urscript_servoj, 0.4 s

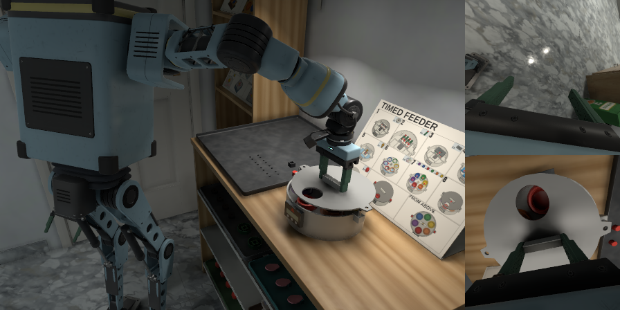R joints 77 127 -107 88 111 -54 -7, 9 -745 928, 0 0 -100, 65 76 0, 70. L joints 30 18 -119 36 -91 45 -122, -17 321 458, -62 17 -76, -26 87 41, 110. Torso joints 495. Base. Camera -857 -769 1454, 83 30 -47, 34 -94 -1
servoj([1.3380, 2.2146, -1.8639, 1.5331, 1.9322, -0.9430, -0.1295]) # right
rq_move(94) # right
servoj([0.5160, 0.3182, -2.0791, 0.6264, -1.5856, 0.7831, -2.1266]) # left
rq_move(0) # left
set_torso([0.495])
set_base([0.000, 0.000, 0.0000])

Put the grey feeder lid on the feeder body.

servoj([1.3242, 2.2174, -1.8659, 1.5857, 1.9130, -0.9146, -0.0811]) # right
rq_move(108) # right
servoj([0.5156, 0.3179, -2.0787, 0.6253, -1.5850, 0.7831, -2.1280]) # left
set_base([0.000, 0.000, -0.0001])
